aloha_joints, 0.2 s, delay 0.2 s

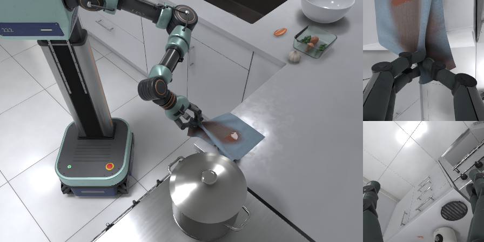R joints 102 -23 14 5 -115 -66, 629 8 1237, 0 0 -100, 0 100 0, 126, tips 0 -75 146, 12 74 147, -12 74 147. L joints -13 69 113 -147 103 -38, 362 589 934, -7 60 -80, 52 -66 -54, 0, tips 0 8 145, 12 -6 146, -12 -5 144. Torso joints 725. Camera 1037 538 1780, -63 0 -78, 0 100 0
[-0.226, 1.208, 1.976, -2.570, 1.800, -0.664, 0.00, 0.000, 0.008, 0.145, 0.012, -0.006, 0.146, -0.012, -0.005, 0.144, 1.781, -0.395, 0.249, 0.088, -2.013, -1.146, 1.00, 0.000, -0.075, 0.146, 0.012, 0.074, 0.147, -0.012, 0.074, 0.147, 0.725]

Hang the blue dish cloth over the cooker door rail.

[-0.205, 1.150, 2.125, -2.639, 1.835, -0.667, 0.00, 0.000, 0.006, 0.144, 0.012, -0.006, 0.146, -0.012, 0.000, 0.142, 1.787, -0.395, 0.237, 0.091, -2.007, -1.146, 1.00, 0.000, -0.075, 0.146, 0.012, 0.074, 0.147, -0.012, 0.074, 0.147, 0.725]
